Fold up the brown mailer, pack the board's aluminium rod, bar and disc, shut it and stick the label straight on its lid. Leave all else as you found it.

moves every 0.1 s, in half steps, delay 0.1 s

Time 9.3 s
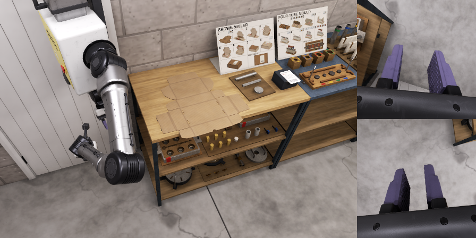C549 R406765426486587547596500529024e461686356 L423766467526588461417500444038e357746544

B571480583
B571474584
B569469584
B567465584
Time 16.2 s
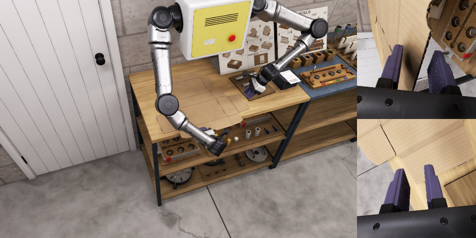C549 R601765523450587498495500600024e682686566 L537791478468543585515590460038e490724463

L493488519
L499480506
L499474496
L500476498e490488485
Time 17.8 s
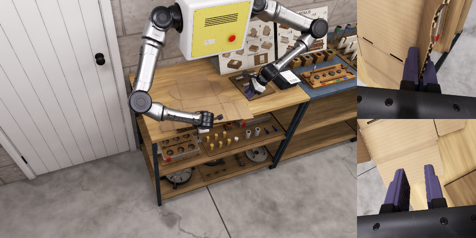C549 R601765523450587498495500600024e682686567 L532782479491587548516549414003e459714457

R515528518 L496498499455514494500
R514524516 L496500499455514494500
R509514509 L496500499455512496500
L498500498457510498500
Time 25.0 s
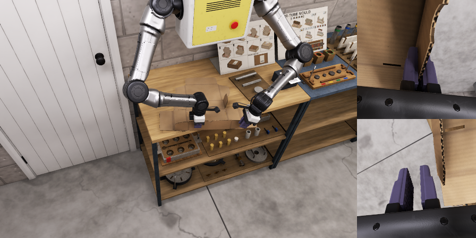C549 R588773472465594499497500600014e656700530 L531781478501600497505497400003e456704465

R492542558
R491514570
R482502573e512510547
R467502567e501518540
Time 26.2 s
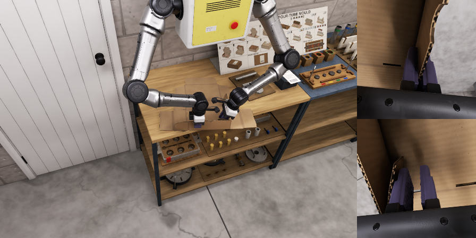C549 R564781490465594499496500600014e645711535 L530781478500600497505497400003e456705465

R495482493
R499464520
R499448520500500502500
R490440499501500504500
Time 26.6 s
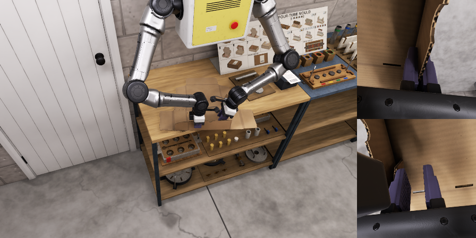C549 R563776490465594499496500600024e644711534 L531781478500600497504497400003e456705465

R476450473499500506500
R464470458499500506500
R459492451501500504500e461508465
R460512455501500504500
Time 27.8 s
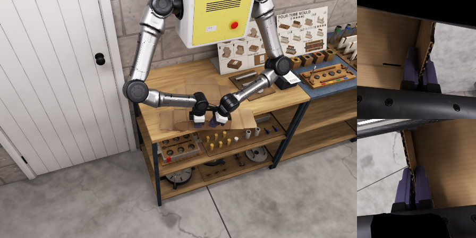C549 R550780479461592498496500600003e632714525 L530781478500600498504498400003e456705465

hold
hold
L500500500498500500515
hold
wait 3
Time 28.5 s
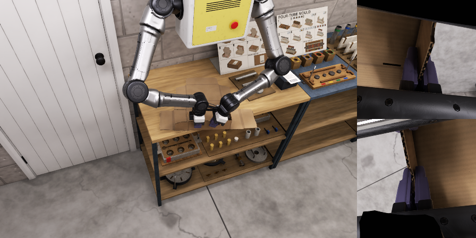C549 R550780479461592498496500600003e632714525 L530781478500600498504498400009e456704465

hold
L500496500
L498474500500500502500
L496450499502500502496
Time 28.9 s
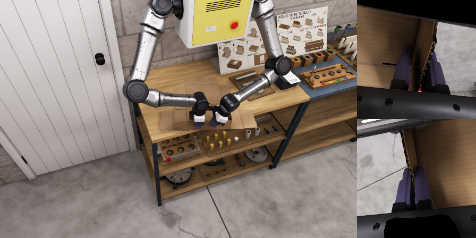C549 R550780479461592499496499600003e632714525 L530781479500600497504497400018e456704465

L491440495504500499500
L482446488503500495500
L466468470502500484500
L449492452502500471500
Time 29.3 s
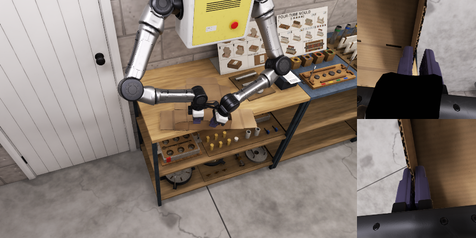C549 R550780479461592499496499600003e632714525 L528769477503600499504499400014e452699462

L437510454503500465500
L435524466501500466500
L437546482500498470500
L441560498501500478500e453494539
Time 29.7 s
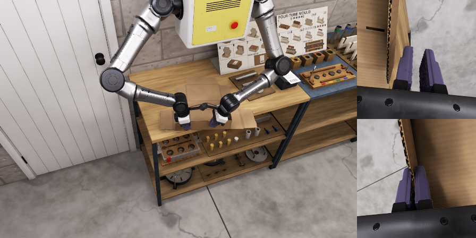C549 R550780479461592499496499600003e632714525 L515772468527596500504499400014e433689465

L457548526500500488500
L473526554
L491510568
L503504568
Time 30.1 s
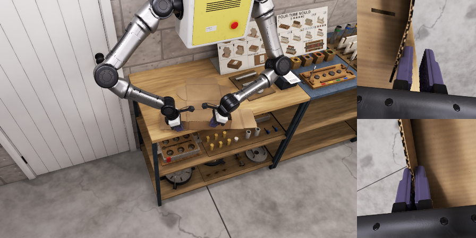C549 R550780479461592499497499600003e632714525 L507781475534594501505499400013e425689473

L521502566
L534502560
L549500546
L558500528
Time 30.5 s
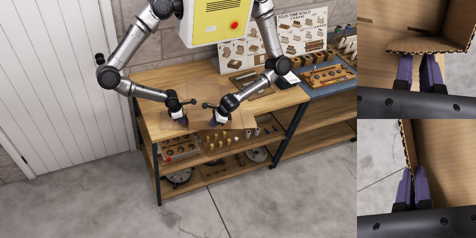C549 R550780479461592500497499600003e632714525 L512781489534594501504499400014e425695478

L562500514
L561500506
L555498488
L545498474
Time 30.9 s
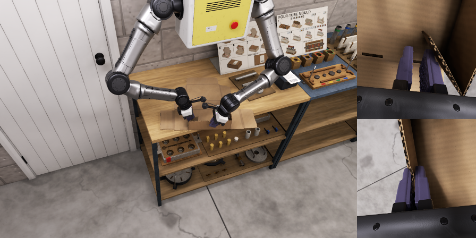C549 R550780479461592499497499600003e632714525 L525781491534594501504499400014e434703478

L532500465
L521500473
L509492509e503508508
L501482550500500500507
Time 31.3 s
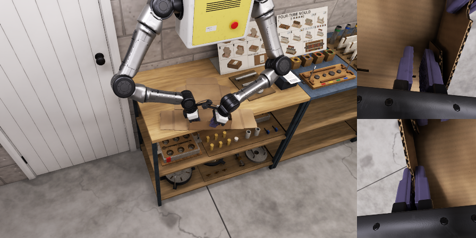C549 R550780479461592499496499600003e632714525 L531781486534594501505499400013e441704474

L483472579
L465462583500500500510
R502496500499500504500 L442458581
R504490499497500508500 L425462575499500496500
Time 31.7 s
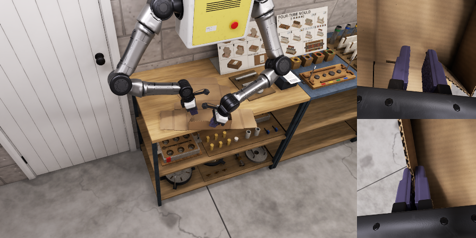C549 R550780479460592499496499600003e632714525 L526774502534594501505499400024e436706480

R504488499498500512500 L407476559500500488500
R502488500500500512500 L395490547501500480500
R502488498500500512500 L390496537501500478500
R504486499498500512500 L394502537501500480500
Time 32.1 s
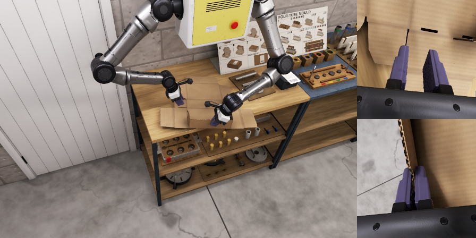C549 R551777479454589499496499600003e635714526 L505769514543590501504499400024e418695489

R504488499498500512500 L410526534
R504490499499500510500 L430554534501500496500
R504492499499500506500 L465568525
R502496500499500504500 L494566515
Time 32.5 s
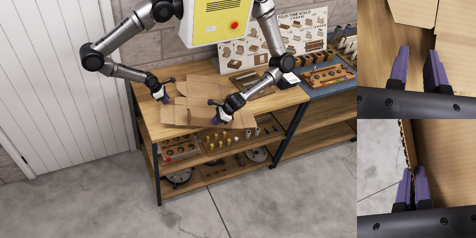C549 R552775479448585498496499600003e638713528 L488777521550587502504500400024e406684498

L525548507
L541526505
L547510502
R498502500 L543500502
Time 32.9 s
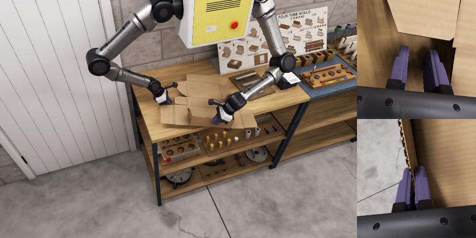C549 R552775479447585498496500600003e638713528 L493786523550587502504500400024e411692500

R498506500500500498500e493506505 L531484502
R496510501499500492500 L520470499500500502506
R494512499499500490500 L520464499499500506500
R494512499499500492500 L533466502498500512500
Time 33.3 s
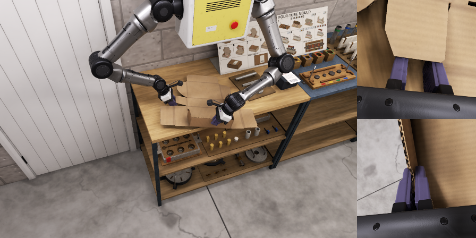C549 R551776479451587499496500600003e637713528 L499782523549587502504500400024e414695499

R496510499499500492500 L545474504499500522500
R496510501499498492500 L551482505500500530500
R496512499499498492500 L557488504500498532500
R496512501499498492500 L561494506498498531500e579568499
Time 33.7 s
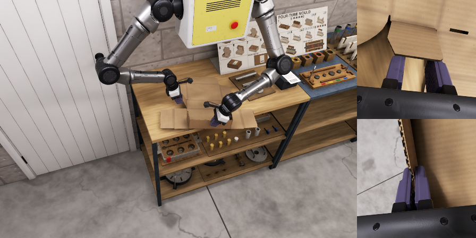C549 R550778479458591499497500600003e634714526 L509776524533594501504499400030e421702496

L563500504498500531500
R498502500 L561506504498502533500
R500500498500498500500 L559516502498500531500
L551528503500500528500
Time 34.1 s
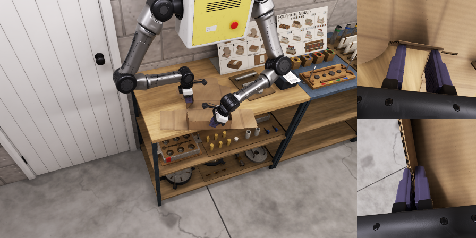C549 R550780479461592499497500600003e632715525 L522777524511599500504499400030e439715495

L538534501500500518500
L526536500499500506540
L514536500500500502540
L508532501500500500540
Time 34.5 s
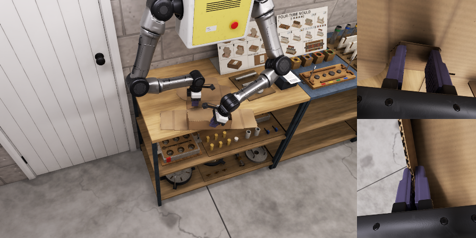C549 R550780479461592499496499600003e632714525 L529784525500600499505499400030e453723497

L496504501500500500540
L482484502500500500540
L468478504500500500537
L460484501
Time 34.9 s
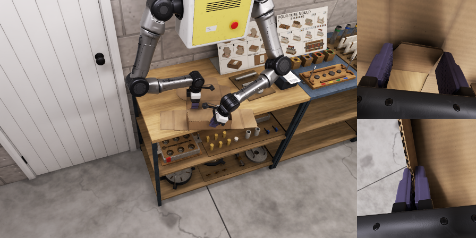C549 R550780479461592499496499600003e632715525 L527784525500600500504500400066e453723497

L458494500
L462502501
L476504499
hold
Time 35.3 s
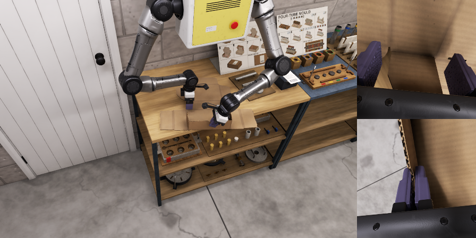C549 R550780479461592499496499600003e632715525 L519783525500600499504499400090e445719496

hold
hold
hold
hold
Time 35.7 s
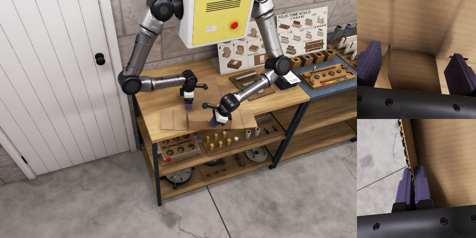C549 R550780479461592499496499600003e632715525 L518783525500600500504500400090e444719496

L500498502
hold
hold
hold
L490500487
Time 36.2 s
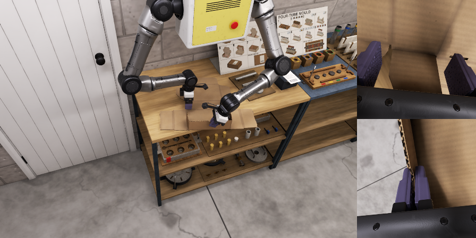C549 R550780479461592499496499600003e632715525 L519783525500600500504500400090e444719496

L482498474
L487488467
L498476468500500500494
L501468466
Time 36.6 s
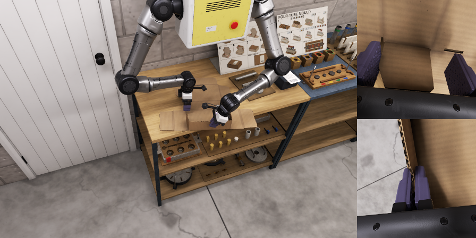C549 R550779478461592498495500600003e632715525 L516781521500600500504500400091e442716494

L501464464498500500478
L503466461
L502470457496500501482e494488483
L501476451
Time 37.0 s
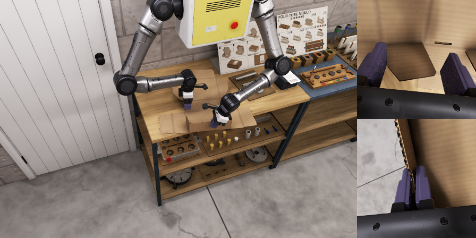C549 R550780478461592496492501600005e632715526 L517773514500600501505501400072e440714489

L502482455
L504490453
L502498455
L500504458
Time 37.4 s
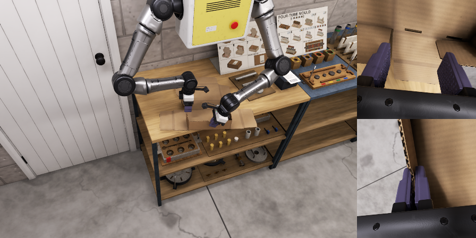C549 R550780479461592499496500600003e632715525 L517770504500600499505499400068e439711484

L501510464
L505514475
L504514487
L509516493
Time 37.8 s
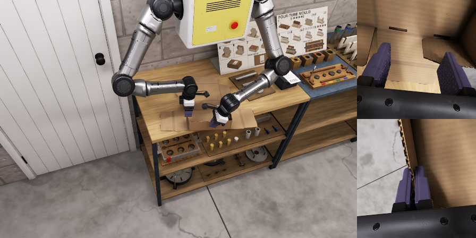C549 R550780479462592498495500600003e632715525 L518772498500600499505499400066e439709481

L513518494
L511518494
hold
L499516492
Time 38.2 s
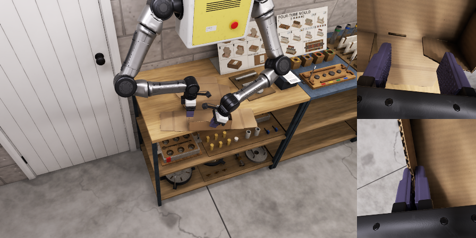C549 R550780479461592497495501600003e632715526 L520772498500600498504498400065e442710481

hold
L499512492
L497492494
L494470499504500497460
R498498502 L479466523504500485460
L458478550504500471460
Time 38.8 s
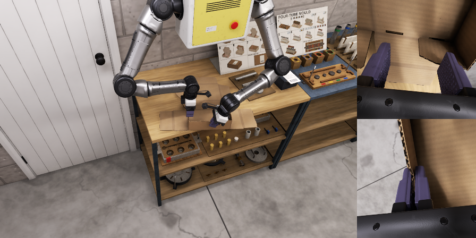C549 R550780479461592499496500600003e632715525 L519770497500600498504498400068e441709480

L439490571503500459460
L434496578501500451460
L438510577502498455500e402434566
L447522570503498463500
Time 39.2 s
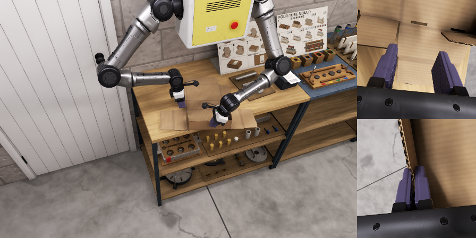C549 R550779479461592499496499600003e632715525 L508767510527596500504499400046e420698489

L463540555502500473500
L481552537500500486500
L509544523500500500506
L532528512500500512500
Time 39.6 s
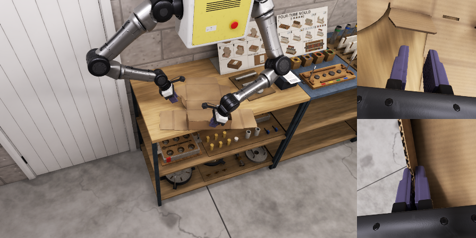C549 R550780479461592499496499600003e632714525 L500774522546589501504499400024e411693500

L545512506499500522500
L551500503500500528500
L555490503500500528500
L557488504500500528500
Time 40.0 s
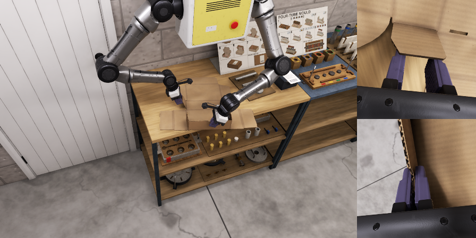C549 R550780479461592499496500600003e632714525 L508778524533594501504499400030e421704500

L557496506498500529500
L559504502498500531500
L553516503500500530500
L546526500500500526500
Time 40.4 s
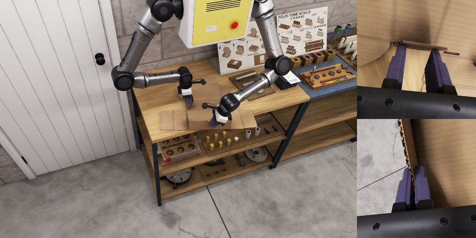C549 R550780479461592499496500600003e632714525 L520777525512599500504499400030e439717499

L533532502
L524534501499500504540
L514536500500500502540
L508530499500500500540
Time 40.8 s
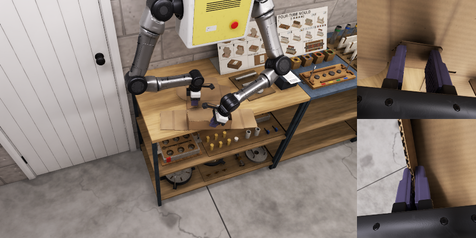C549 R550780479461592499496499600003e632714525 L528783525500600499505499400030e452723501

L494502501500500500540
L480482501498500500540
L466478501500500500540
L458484500500500500540
